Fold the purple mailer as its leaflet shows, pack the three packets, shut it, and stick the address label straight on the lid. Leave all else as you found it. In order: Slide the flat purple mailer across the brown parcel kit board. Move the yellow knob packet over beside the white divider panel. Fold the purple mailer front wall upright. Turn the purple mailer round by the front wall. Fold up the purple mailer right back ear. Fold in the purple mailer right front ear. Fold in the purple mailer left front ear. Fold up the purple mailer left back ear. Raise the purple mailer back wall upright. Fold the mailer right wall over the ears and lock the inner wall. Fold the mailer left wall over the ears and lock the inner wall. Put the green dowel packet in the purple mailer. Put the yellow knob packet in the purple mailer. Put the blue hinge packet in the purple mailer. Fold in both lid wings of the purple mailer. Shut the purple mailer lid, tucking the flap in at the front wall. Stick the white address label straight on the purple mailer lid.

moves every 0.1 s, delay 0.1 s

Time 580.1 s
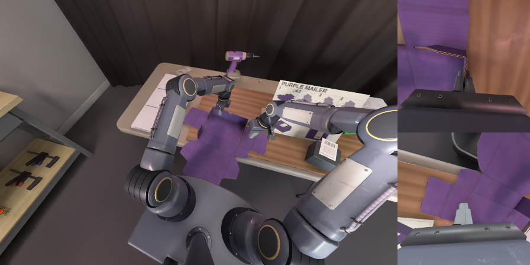C559 R568664340484599504401484500000e593555280 L533681395499600496544504590002e482589348

R508513463499528507500 L498496500498500494500
R506524474499520505500 L498495499498501494500
R506537483499512503500 L498495500498500495500
R503544492499505501500
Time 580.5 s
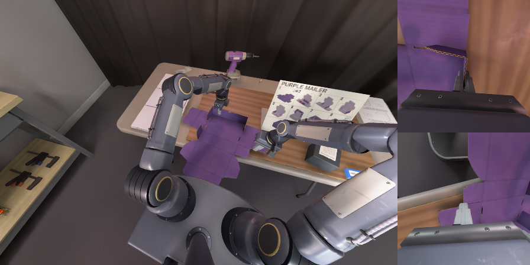C559 R572670326478597511411475539000e597552272 L532679396506600493545504589002e478589349

R500541497500502500500 L500499500500500498500
R491524503
R484507507 L500499499
R485495507 L500500499501500500500
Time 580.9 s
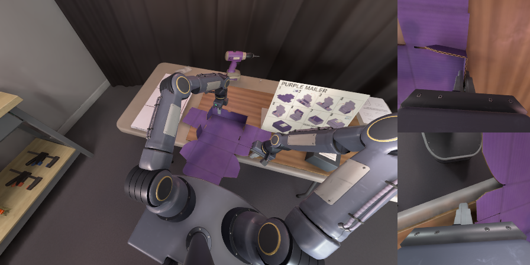C559 R571686324477597511414474544000e599561281 L532679396508599492545504589002e476589349

R489490505 L501502499502500502500
R488487506 L502503498502500503500
R485486508 L503504497502500504500
R482486510 L503505496502499504500
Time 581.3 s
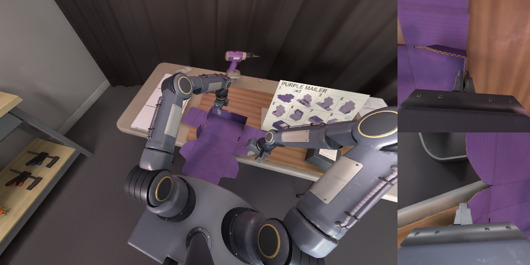C559 R566683327477597511414475543000e594559283 L532679396504600495545503589002e478588349

R480487510 L503505496501499503500
R478490510
R478493510
R477495511
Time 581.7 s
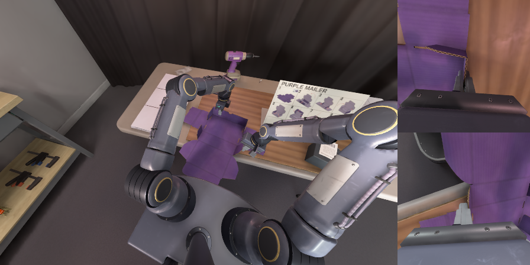C559 R558678331477597512414475543000e588556284 L533681395499600496545504589002e482589348

R476497511
R478504510
R480511509
R485516507
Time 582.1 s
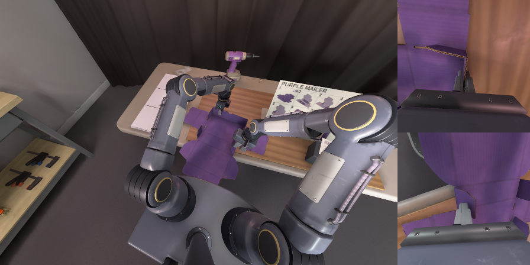C559 R548678336477597511413475543000e581557289 L533681395499600496545504589002e482589348

R489517505
R493517503
R496512501
R501496499499500498500
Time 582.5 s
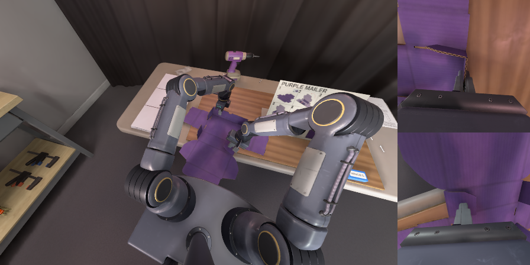C559 R543685339477597511414475543000e577562295 L533681395499600496545504589002e482589348

R505482496497500494516e492487491
R510469493496500490500e485476483
R513462490496500488539e479470478
R512465486498500487500 L499502498502500499500
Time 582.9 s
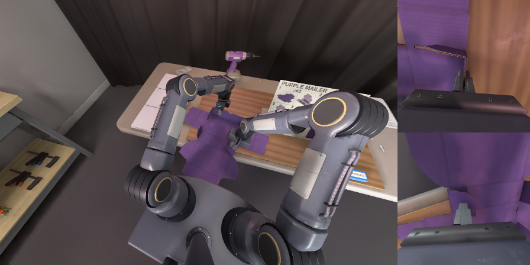C559 R545678337486599508412484544005e572556292 L533680395499600496545504589002e482589348

R511474481501500486521 L499501498503500499500
R508488478506501489500 L499500498503500499500
R504498479509501493500 L499500498503500499500
R502501485506500496500
